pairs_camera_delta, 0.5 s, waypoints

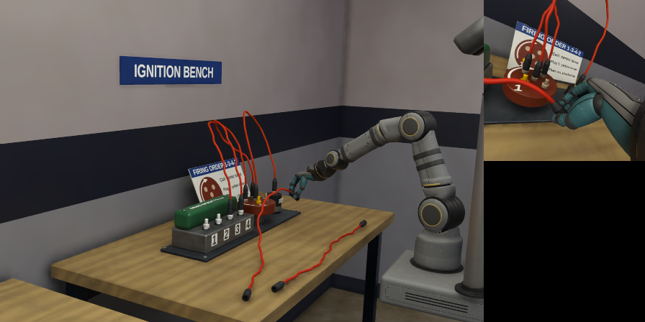R 186 120 1951, -44 88 17, -40 -36 84, 13, tips 12 27 105, 18 51 105, 4 53 106. Base. Camera 556, 3 -99 -16

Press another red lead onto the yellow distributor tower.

position x=-66 y=-33 z=-9 rotation rx=-7.0 ry=+15.7 rz=+28.3 grip=-12 thumb thumb_x=+1 thumb_y=+16 thumb_z=-5 index index_x=+0 index_y=-9 index_z=-3 middle middle_x=+0 middle_y=-7 middle_z=-3 | base forward=+0 left=+0 turn_left=+0.0
